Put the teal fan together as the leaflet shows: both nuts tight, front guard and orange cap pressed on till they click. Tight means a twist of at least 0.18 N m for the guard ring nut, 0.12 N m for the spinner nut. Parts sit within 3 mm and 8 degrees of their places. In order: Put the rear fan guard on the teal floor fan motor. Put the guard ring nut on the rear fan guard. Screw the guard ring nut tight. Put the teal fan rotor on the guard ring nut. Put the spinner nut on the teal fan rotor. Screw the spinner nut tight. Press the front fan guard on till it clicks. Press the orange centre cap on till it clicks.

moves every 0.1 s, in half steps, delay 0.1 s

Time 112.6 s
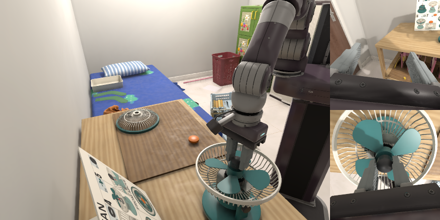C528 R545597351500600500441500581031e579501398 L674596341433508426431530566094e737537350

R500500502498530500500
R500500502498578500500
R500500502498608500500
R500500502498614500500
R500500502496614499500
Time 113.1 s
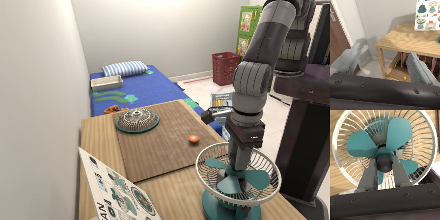C528 R545597351500600501508499600031e579501397 L674596341433508426431530566094e737537350

R500500502496616499500
R500500502496618499500
R501498502496616499500
R501498502496616501500
R501498502498616501500
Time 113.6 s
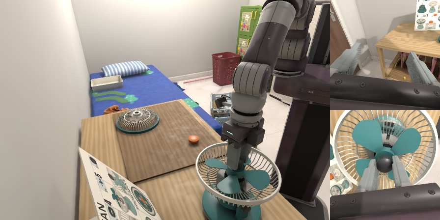C528 R545597351500600500592500539031e579501398 L673596341433508426431530566094e737537350

R501498502498616500500
R501498502496614499500
R501498502496616499500
R501498502498616500500
R501498502498614500500
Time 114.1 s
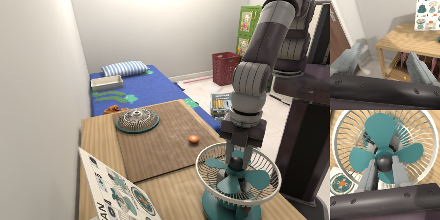C528 R545598351500600500583500444031e579501398 L673596341433508426431530566094e737537350

R501498502498614500500
R501500502498616500500
R501500502496616499500
R501500502496616499500
R501498502496616499500
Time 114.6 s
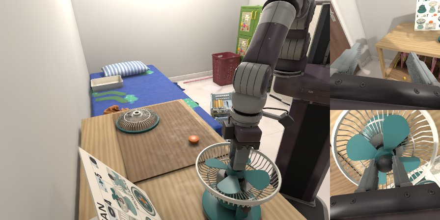C528 R545598351499600501477501403031e579501398 L674596341433508426431530566094e737537350

R501498502496616499500
R501498502496616499500
R502498500496614499500
R502498500496616501500
R502498500496616501500
